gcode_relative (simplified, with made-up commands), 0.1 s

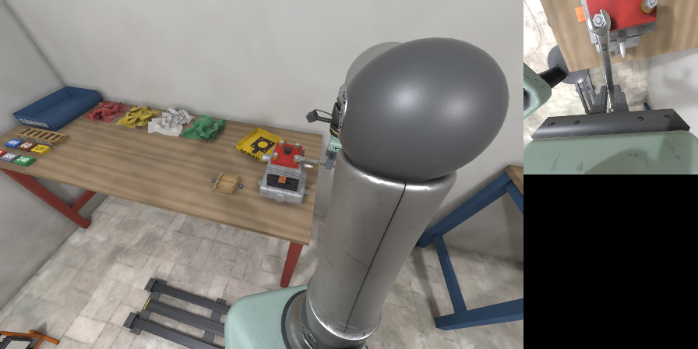R 422 -153 221, 2 0 -100, 86 -51 1, 13. Head -10 48. Camera 11 136 679, 65 -11 -75, -17 -99 0

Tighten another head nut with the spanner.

G91 G1 X-5.7 Y4.5 Z0.0 A0.0 B0.2 C-3.9 S0.4
